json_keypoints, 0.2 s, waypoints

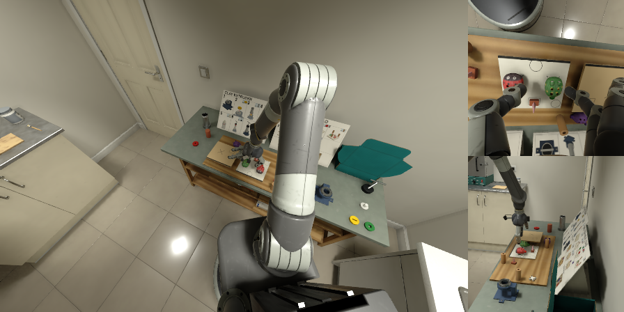R 552 -43 109, 7 8 -99, 54 84 10, 73, tips 0 -50 175, 30 122 159, 0 47 178, -30 125 157. Base. Camera 14 145 907, 60 -10 -80, -17 -99 0
{"arm": {"points": [543.6, -52.5, 228.7, 527.0, -82.6, 104.6, 577.1, -4.2, 114.0], "thumb": [0.0, -49.8, 175.4], "index": [30.3, 122.1, 159.3], "middle": [0.0, 47.0, 177.9], "ring": [-30.3, 124.6, 157.1]}, "base": [0.0, 0.0, 0.000]}

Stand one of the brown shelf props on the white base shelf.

{"arm": {"points": [450.0, -128.4, 247.1, 437.2, -107.7, 123.2, 512.4, -95.0, 142.5], "thumb": [0.0, -41.8, 175.4], "index": [30.3, 125.1, 157.3], "middle": [0.0, 39.3, 178.0], "ring": [-30.3, 124.9, 157.3]}, "base": [0.3, 0.0, 0.001]}
